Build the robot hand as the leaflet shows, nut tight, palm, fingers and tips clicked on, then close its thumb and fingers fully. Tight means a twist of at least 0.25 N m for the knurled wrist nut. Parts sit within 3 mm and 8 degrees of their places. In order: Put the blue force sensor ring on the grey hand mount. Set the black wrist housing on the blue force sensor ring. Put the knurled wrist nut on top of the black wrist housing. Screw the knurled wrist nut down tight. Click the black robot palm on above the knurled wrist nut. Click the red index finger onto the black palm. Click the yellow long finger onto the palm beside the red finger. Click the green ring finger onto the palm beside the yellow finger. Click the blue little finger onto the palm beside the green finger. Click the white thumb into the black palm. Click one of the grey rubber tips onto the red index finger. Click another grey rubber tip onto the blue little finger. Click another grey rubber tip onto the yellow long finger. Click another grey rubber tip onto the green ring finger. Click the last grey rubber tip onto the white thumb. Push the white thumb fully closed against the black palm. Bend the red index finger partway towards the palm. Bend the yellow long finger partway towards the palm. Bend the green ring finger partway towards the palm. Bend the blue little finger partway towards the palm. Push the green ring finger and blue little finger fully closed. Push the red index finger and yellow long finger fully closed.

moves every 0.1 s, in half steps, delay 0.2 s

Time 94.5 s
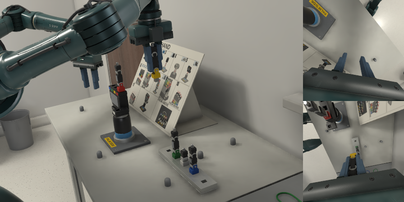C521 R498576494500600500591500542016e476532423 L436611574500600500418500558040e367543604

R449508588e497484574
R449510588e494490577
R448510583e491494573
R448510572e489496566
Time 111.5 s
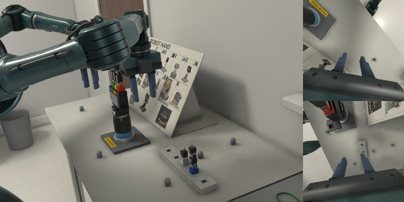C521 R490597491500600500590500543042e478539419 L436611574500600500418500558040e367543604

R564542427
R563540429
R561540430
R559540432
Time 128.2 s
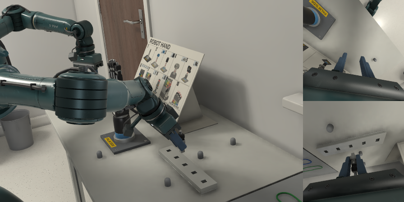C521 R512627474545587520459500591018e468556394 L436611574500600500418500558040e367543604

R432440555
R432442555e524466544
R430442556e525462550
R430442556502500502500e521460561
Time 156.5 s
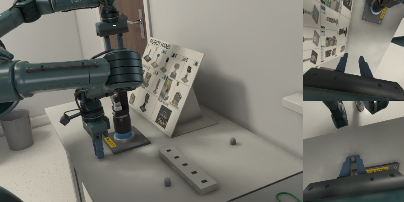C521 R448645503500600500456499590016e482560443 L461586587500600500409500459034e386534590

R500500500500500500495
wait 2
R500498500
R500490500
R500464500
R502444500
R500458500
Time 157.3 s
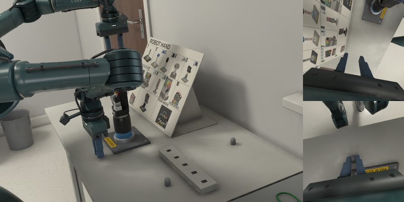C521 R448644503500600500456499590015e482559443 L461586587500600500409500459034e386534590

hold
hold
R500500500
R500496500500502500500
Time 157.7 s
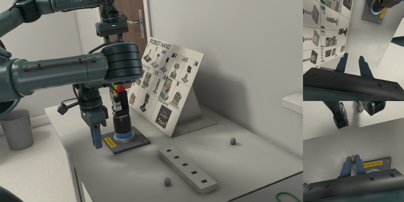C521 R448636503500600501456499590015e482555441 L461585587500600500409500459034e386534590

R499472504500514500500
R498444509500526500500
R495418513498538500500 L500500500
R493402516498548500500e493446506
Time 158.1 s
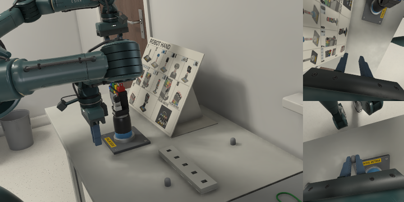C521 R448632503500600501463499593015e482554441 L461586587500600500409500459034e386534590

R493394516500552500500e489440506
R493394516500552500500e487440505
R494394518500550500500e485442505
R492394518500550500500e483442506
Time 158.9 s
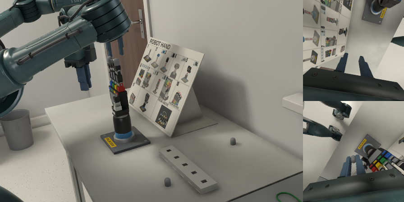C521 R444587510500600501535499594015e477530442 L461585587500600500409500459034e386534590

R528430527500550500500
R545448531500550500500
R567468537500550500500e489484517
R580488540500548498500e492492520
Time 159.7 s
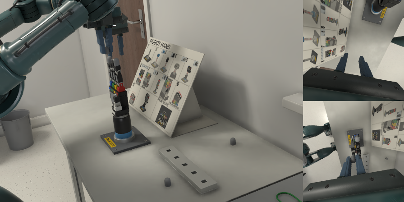C521 R463566523499600500588501548015e471519449 L461586587500600500409500458034e386534590

hold
R500500498500500500500
hold
hold
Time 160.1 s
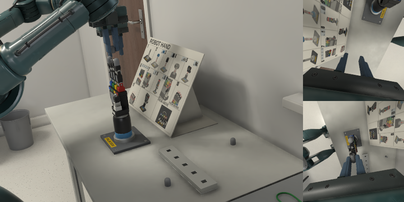C521 R466566525499600500590501544015e471520451 L461586587500600500409500459034e386534590

hold
R500510500
R498518502
R500520500
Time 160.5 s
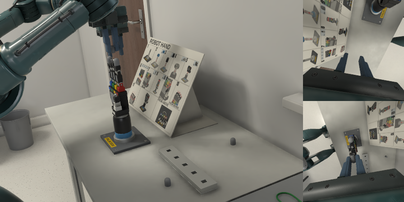C521 R466566525500600500590500544015e471520450 L461586587500600500409500459034e386534590

R500516500
R500518500
R500520500
R500522500
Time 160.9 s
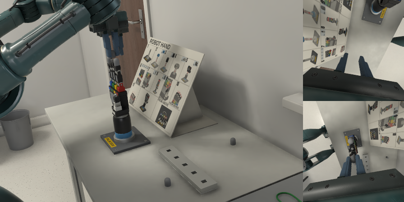C521 R466570525500600500590500544015e472521450 L461586587500600500409500459034e386534590

R500522500
R500528500
R500532500
R500524500
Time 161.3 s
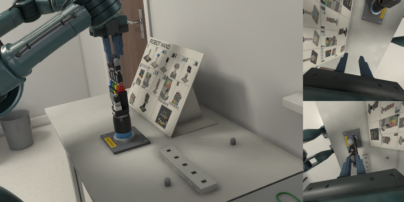C521 R466573525500600500590500544015e473523450 L461585587500600500409500459034e386534590

hold
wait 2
R500508500
R500498500
R500496500
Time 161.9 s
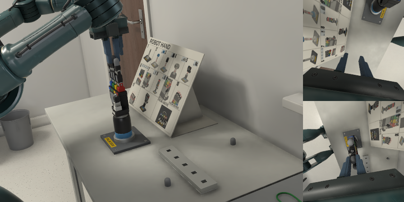C521 R466575525500600501590499544016e473523450 L461585587500600500409500459034e386534590

hold
hold
hold
R500498500500500500518
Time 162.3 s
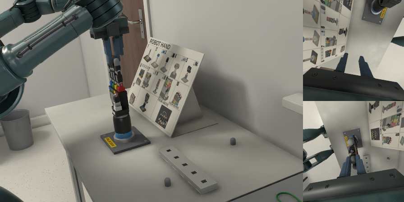C521 R466575525500600500590500544016e473523450 L461586587500600500409500458034e386534590

R500502500
hold
hold
hold
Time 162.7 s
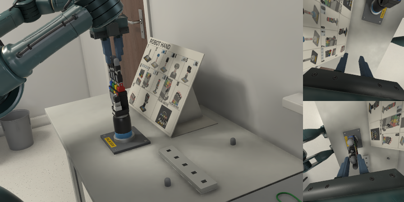C521 R466575525500600500590500544029e473523450 L461585587500600500409500459034e386534590

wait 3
R502474498
R504452489500496500506
R518456461500488500500e498484462
R535478431500480500500
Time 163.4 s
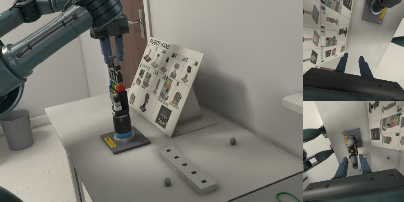C521 R466573525500600500590501544034e473523450 L461586587500600500409500459034e386534590

R541506416500474500500
R539530416500470500500
R537552423498468500500
R534564429498470500500
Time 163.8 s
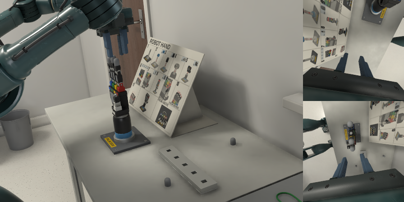C521 R471567514500600500585500553040e474523438 L461586587500600500409500458034e386534591

R531572434498472500500
R529576437500472500500e499542437
R528578439500470500500e495542438
R528578439500470498500e492542442
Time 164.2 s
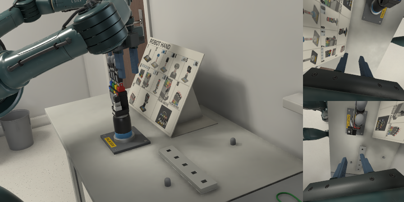C521 R480581496499600500568500573040e476533422 L461586587500600500409500459034e386534591

R528578439500472498500
R528576439498472500500
R530578438498472500500
R530578440500472500500
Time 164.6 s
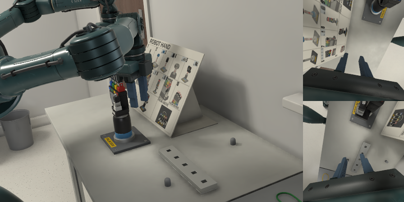C521 R485596484500600500553500585040e475543408 L461586587500600500409500459034e386534590

R528578439500472500500
R528576439500472500500
R528576441500472498500
R527572443500474498500
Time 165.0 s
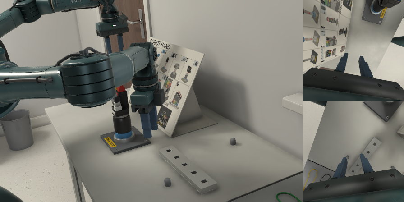C521 R492613471499600500534500594040e471551398 L461586587500600500409500459034e386534590

R523560452498478500500
R517544466500484500500
R508524482500490500500
hold
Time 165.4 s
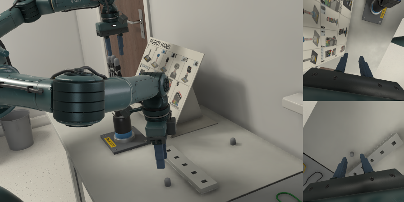C521 R498629459500600500514500599040e467556392 L461586587500600500409500459034e386534590

R500500500
hold
hold
R500522502500500500491e504496507
R501542504
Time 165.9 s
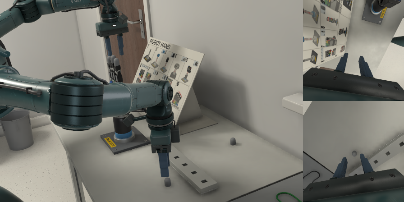C521 R499634455499600500508500600040e467557391 L461586587500600500409500458034e386534590

R503550503
R502546502
R502526500
hold
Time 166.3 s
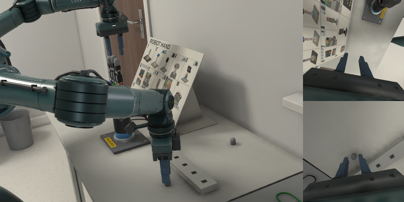C521 R500641456499600500508500600031e469558394 L461586587500600500409500459034e386534590

hold
R500500502500500500479
R500500502
hold
hold
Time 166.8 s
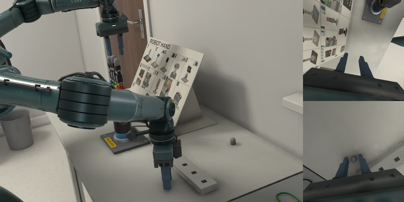C521 R500644456499600500508500600030e469559395 L461586587500600500409500459034e386534590

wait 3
R500500500500500500495
hold
R500498500
R500490500
R500464500
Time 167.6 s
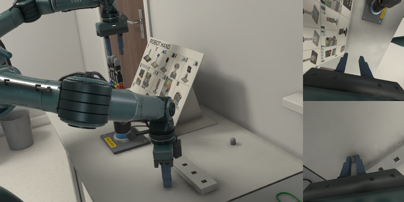C521 R500644456499600500508500600015e469559395 L461586587500600500409500458034e386534590

R500444500
R500458500
hold
R500500500
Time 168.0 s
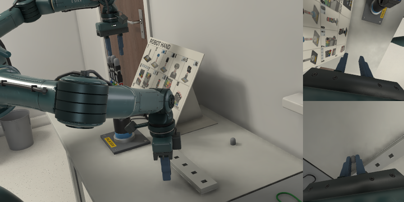C521 R500637456500600500508500600015e468557393 L461586587500600500409500459034e386534590

hold
R498496502500502498500
R491478516500508498500
R485456534500516500500
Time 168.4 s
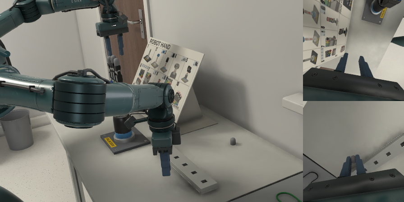C521 R500636456499600500508500600015e468557393 L461586587500600500409500459034e386534590

R478436550500522502500
R472422559500526500500e516468527
R469416564500528500500
R469416564500528502500
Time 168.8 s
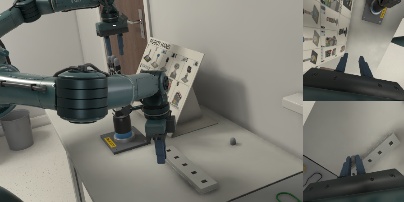C521 R498629461500600500516500599015e469555395 L461586587500600500409500459034e386534590

R469418564500528502500
R471418563500528500500
R471418563502528500500
R471418563502528500500
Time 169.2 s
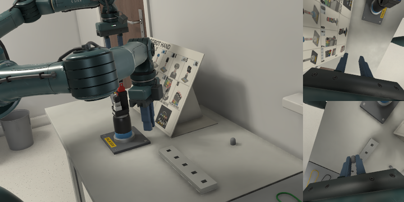C521 R490609476500600500539500592015e473547404 L461586587500600500409500459034e386534590

R471418563500528500500
R469416564500528502500e505448560
R468418562500528502500e501448561
R471418563500528500500e495446562
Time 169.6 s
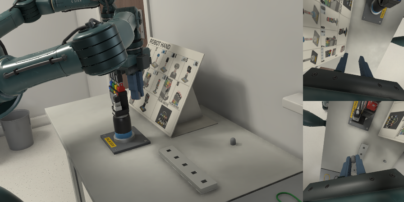C521 R484593488500600500555500583015e476539416 L461586587500600500409500459034e386534590

R469422568500528500500
R466426571502528500500
R461438578502530500500
R459452584502530500500
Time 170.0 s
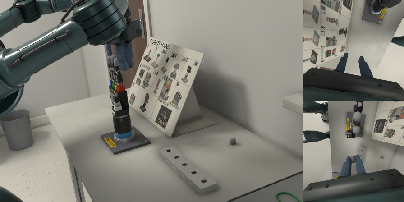C521 R477575502500600500571501570015e475527430 L461586587500600500409500459034e386534590

R459476586500528500500
R462496580500524500500e476480579
R473520557502516500500
R486532530502508500500
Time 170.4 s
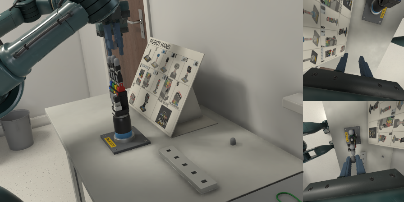C521 R468562522500600500587500550015e471519448 L461586587500600500409500459034e386534590

R494524511
hold
hold
R500500498
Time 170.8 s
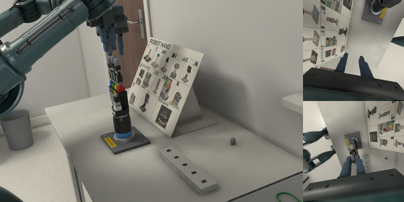C521 R464567530500600500590500543015e469519456 L461586587500600500409500459034e386534590

hold
R500500500500502500500
hold
hold
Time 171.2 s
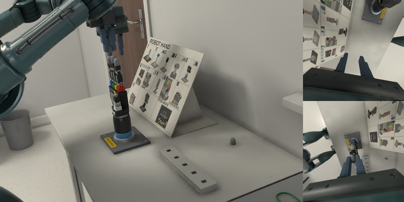C521 R463567530500600500590500543015e470519456 L461586587500600500409500459034e386534590

R500510500
R500520502
R502522502
R500520500
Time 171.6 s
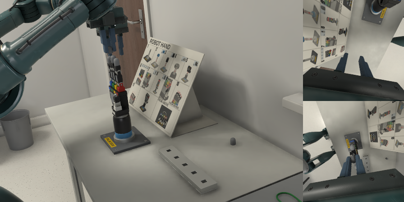C521 R463568530500600500591500542015e470520456 L461586587500600500409500459034e386534590

R500520500
R500522500
R500522500
R500524500
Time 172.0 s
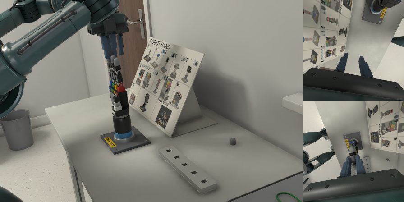C521 R464573530500600500591500542015e471522456 L461586587500600500409500459034e386534590

R500530500
R500534500
R500526498498498500504
hold
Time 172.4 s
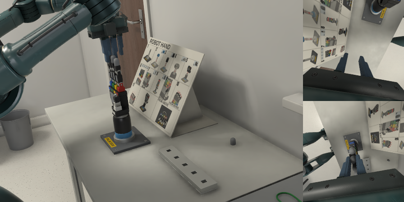C521 R464575530500600501591499542016e472523456 L461585587500600500409500459034e386534590

hold
hold
R502522500498500502500
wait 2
R500508500
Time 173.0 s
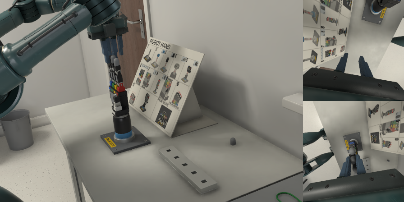C521 R463576530501600501591499543016e472523456 L461585587500600500409500459034e386534590

R500498498
R500496498
hold
hold
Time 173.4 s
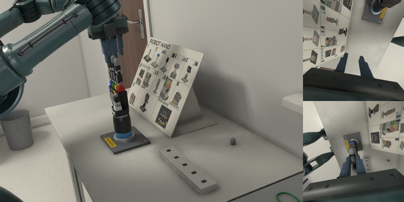C521 R464576530500600500591500542016e472523456 L461586587500600500409500458034e386534590

hold
R500500500500500500518
R502502500
hold
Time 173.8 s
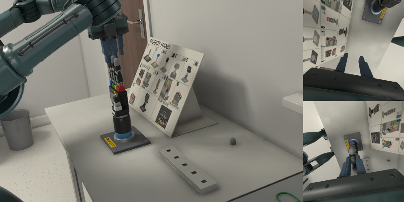C521 R464576530500600500591500543017e472523456 L461586587500600500409500458034e386534590

R500502500
hold
hold
hold
hold
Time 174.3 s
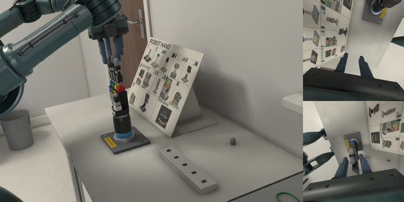C521 R464576530500600500591500542034e472523456 L461586587500600500409500459034e386534590

R500474500
R502448500500500500506
R515434495498496498500e484470501
R534436489495490497500
R563458479493480495500
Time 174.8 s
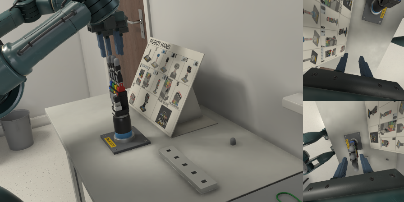C521 R464570530500600501590500543038e471521456 L461586587500600500409500459034e386534590

R588488471491472494500
R596516470490468492500
R590536471490468490500
R584550472491468488500
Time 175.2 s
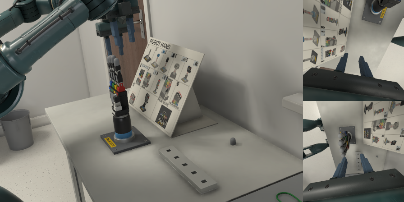C521 R479562525504600495582500557040e470519455 L461586587500600500409500458034e386534590

R581560475493468487500
R577568476493468487500
R573570478495468487500
R569574479495468487500
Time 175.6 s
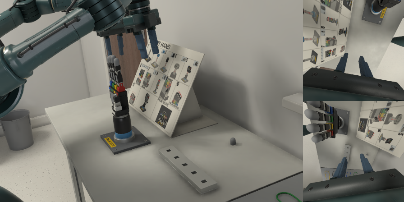C521 R495572520512599492568498574040e474526452 L461586587500600500409500459034e386534590

R569574479495468487500
R569574479495470487500e511526483
R570572481495470487500e509526486
R570570481495470487500e511536485
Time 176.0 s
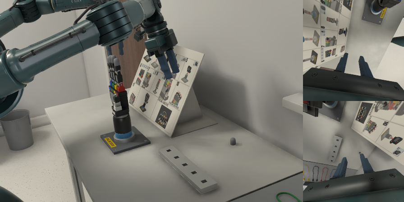C521 R513590515525597493545495589040e478534447 L461586587500600500409500459034e386534590

R570572481495468487500e511540485
R570574481495468487500
R570572481497470486500
R568572482498470488500
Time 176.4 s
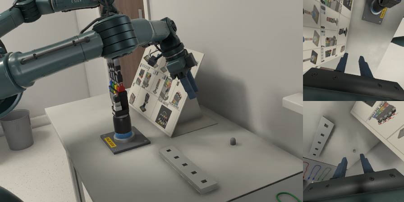C521 R528605511535594496523495597040e480541445 L461586587500600500409500459034e386534590

R568572482496468489500
R568570482495470487500
R564568484495472487500
R552556487498476490500
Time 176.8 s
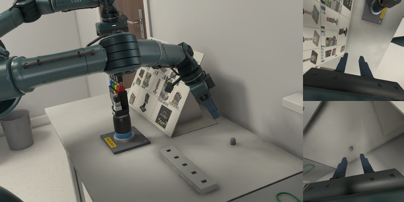C521 R541619507542591502503497600040e482550443 L461586587500600500409500459034e386534590

R539540492498482492500
R522520495
hold
hold
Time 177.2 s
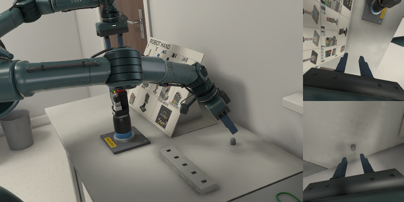C521 R553632504548587508484500599040e482559445 L461586587500600500409500459034e386534590

R498500500500500500500
R500500500
hold
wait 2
R500522502500500500491
